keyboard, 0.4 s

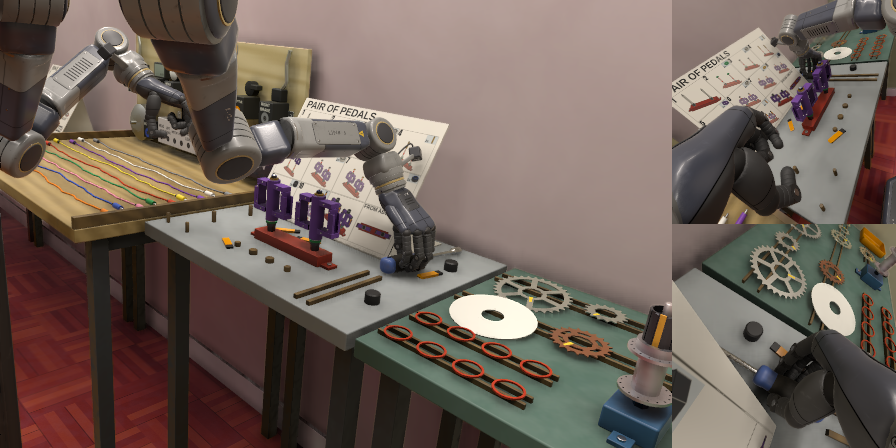R 175 370 995, 1 99 16, 70 11 -71, 23, tips 17 27 124, 22 63 125, 4 66 125, -12 66 122, -27 63 109. L -318 211 1156, 21 93 -29, -98 20 -4, 14, tips 18 -27 106, 17 -67 108, 6 -44 74, -10 -40 66, -21 -39 60. Base. Camera 390, 3 30 95, 100 -9 0

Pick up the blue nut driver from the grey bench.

R> a1 r21 s2 x15
